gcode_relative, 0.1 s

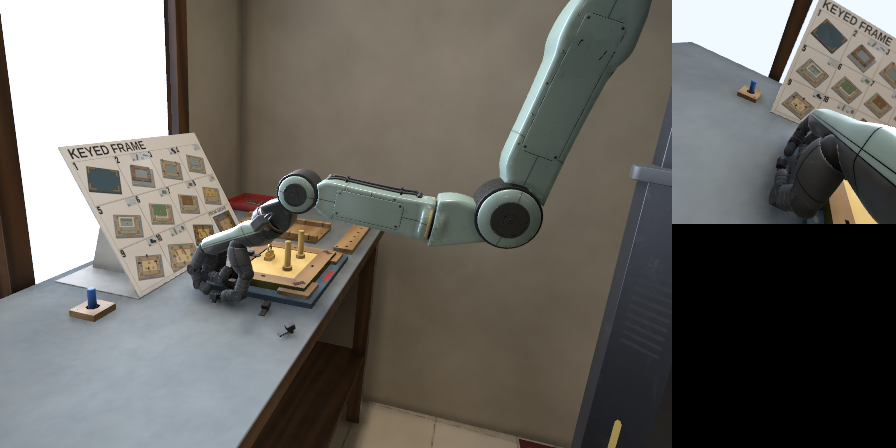R 425 496 -7, -8 18 -98, 80 60 5, 13, tips 22 34 129, 23 79 131, 8 52 89, -14 49 80. Base. Camera -340 678 374, 84 -47 -28, -47 -88 7

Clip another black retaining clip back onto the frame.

G91 G1 X0.0 Y0.0 Z0.0 A0.0 B0.0 C0.0 S7.5
M100 (thumb) 0.0 2.5 0.0
M100 (index) 0.2 -2.5 0.1
